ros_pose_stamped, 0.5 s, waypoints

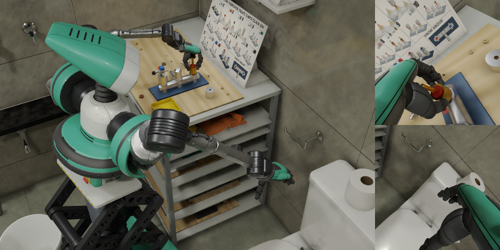R 362 -468 932, 0 0 -100, 100 0 0, 96, tips 15 -12 123, 21 106 124, 4 106 125, -13 107 122, -28 104 102. L 618 237 932, 0 0 -100, -97 25 0, 25, tips 15 -26 124, 25 -65 126, 5 -65 125, -9 -41 58, -21 -40 52. Base. Camera -406 -1041 2045, 45 59 -67, 77 -63 -4
right_pose: {position: {x: 0.3621, y: -0.4678, z: 0.9325}, orientation: {x: -0.708, y: -0.706, z: -0.001, w: 0.002}}
right_gripper: {position: 0.0960}
right_thumb: {thumb_x: 0.0149, thumb_y: -0.0120, thumb_z: 0.1231}
right_index: {index_x: 0.0211, index_y: 0.1057, index_z: 0.1242}
right_middle: {middle_x: 0.0039, middle_y: 0.1063, middle_z: 0.1253}
right_ring: {ring_x: -0.0125, ring_y: 0.1067, ring_z: 0.1216}
right_little: {little_x: -0.0282, little_y: 0.1044, little_z: 0.1022}
left_pose: {position: {x: 0.6179, y: 0.2370, z: 0.9318}, orientation: {x: -0.614, y: 0.789, z: 0.000, w: 0.002}}
left_gripper: {position: 0.0247}
left_thumb: {thumb_x: 0.0152, thumb_y: -0.0256, thumb_z: 0.1241}
left_index: {index_x: 0.0246, index_y: -0.0652, index_z: 0.1256}
left_middle: {middle_x: 0.0055, middle_y: -0.0653, middle_z: 0.1250}
left_ring: {ring_x: -0.0094, ring_y: -0.0406, ring_z: 0.0578}
left_little: {little_x: -0.0211, little_y: -0.0398, little_z: 0.0524}
base: {forward: 0.0000, left: 0.0000, turn_left: 0.000}

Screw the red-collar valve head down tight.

right_pose: {position: {x: 0.3614, y: -0.4685, z: 0.9330}, orientation: {x: -0.707, y: -0.707, z: 0.000, w: 0.000}}
left_pose: {position: {x: 0.6175, y: 0.2373, z: 0.9324}, orientation: {x: -0.199, y: 0.980, z: -0.002, w: 0.004}}
left_gripper: {position: 0.0103}
left_thumb: {thumb_x: 0.0170, thumb_y: -0.0446, thumb_z: 0.1184}
left_index: {index_x: 0.0226, index_y: -0.0531, index_z: 0.1217}
left_middle: {middle_x: 0.0056, middle_y: -0.0559, middle_z: 0.1213}
left_ring: {ring_x: -0.0094, ring_y: -0.0409, ring_z: 0.0576}
left_little: {little_x: -0.0207, little_y: -0.0399, little_z: 0.0521}
base: {forward: -0.0001, left: 0.0002, turn_left: 0.001}
